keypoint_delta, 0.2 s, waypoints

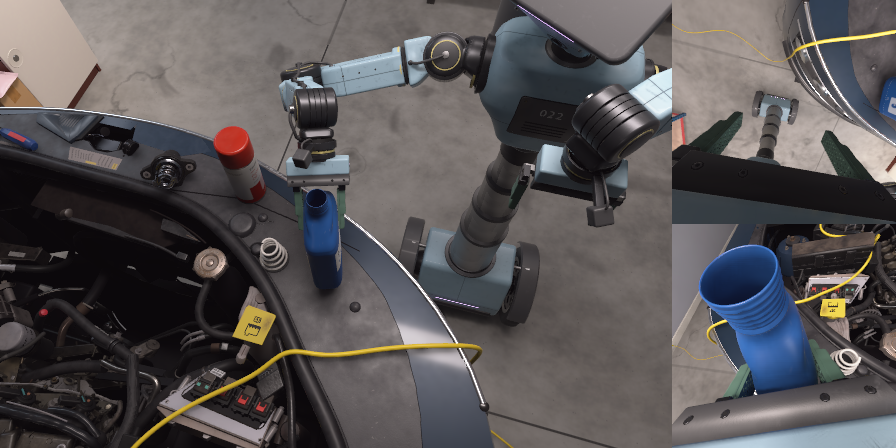R -67 816 422, 1 69 -73, -100 1 -1, 63. L 307 689 371, 0 100 0, -96 0 28, 110. Camera 2163, -4 89 46, 100 5 0

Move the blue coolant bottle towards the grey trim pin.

R518503464473500492492500507 L501500499499500501499500501
